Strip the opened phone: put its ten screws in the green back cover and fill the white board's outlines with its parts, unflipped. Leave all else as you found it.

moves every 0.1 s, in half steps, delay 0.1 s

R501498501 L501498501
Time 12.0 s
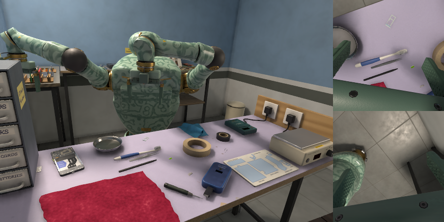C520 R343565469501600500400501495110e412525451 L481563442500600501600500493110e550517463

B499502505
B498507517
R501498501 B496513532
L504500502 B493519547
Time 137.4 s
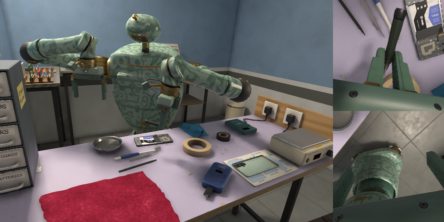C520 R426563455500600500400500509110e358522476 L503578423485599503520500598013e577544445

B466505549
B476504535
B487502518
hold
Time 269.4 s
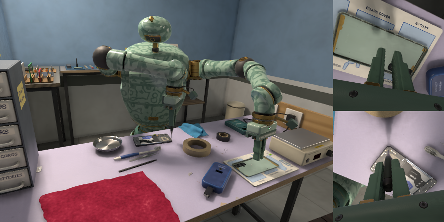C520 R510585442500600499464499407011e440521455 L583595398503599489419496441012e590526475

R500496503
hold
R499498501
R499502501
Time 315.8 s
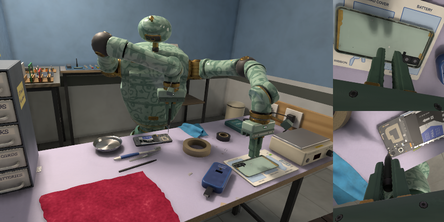C520 R507582452500600500400500497011e438509460 L581595402502600493411499454012e591526477

R500498500499616499500
R500498500500618497500
R501498501499618499500
R499500501499616499500
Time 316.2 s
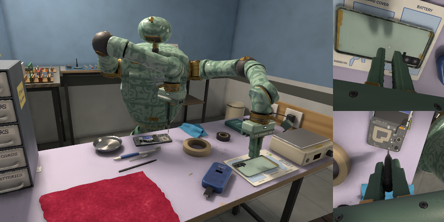C520 R507582452500600500435500576011e438508460 L581595402502600493411499454012e592526477

R500500500499616499500
R500498500499616499500
R500498500499616499500
R500498500499616499500e501492504
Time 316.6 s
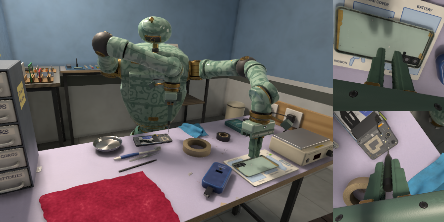C520 R507583452500600500517500599011e439508460 L581595402502600493411499454012e591526477

R497500500499618499500
R499498501499618499500
R499498501499616499500
R499500501499616499500
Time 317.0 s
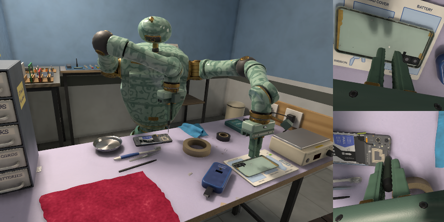C520 R507583452500600500587500549011e439507460 L581595402502600493411499454012e591526477

R499500501499618499500
R499498501500618500500
R499498501500616500500
R499500501499616499500
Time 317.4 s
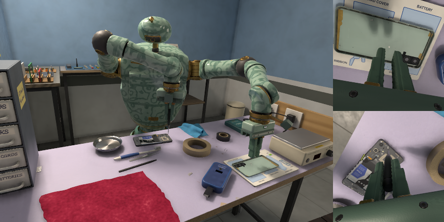C520 R507583451500600500593500464011e439507460 L581595402502600493411499454012e591526477

R497500503499616499500
R497498503499616499500
R500498503499618499500
R500500503499610499500e503490506
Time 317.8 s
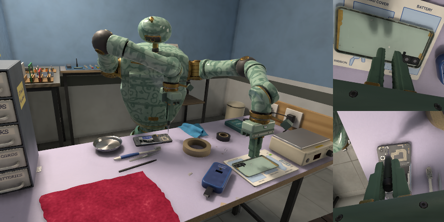C520 R507583452500600500532500405011e438507461 L581595402502600493411499454012e591526477

R500500503500566500500
R501498501500524500500
R500498500
hold
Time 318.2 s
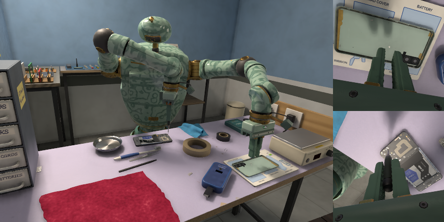C520 R507583452500600500479500402011e439505461 L581595402502600493411499454012e591526477

hold
R500504503
R500510503
R499510501
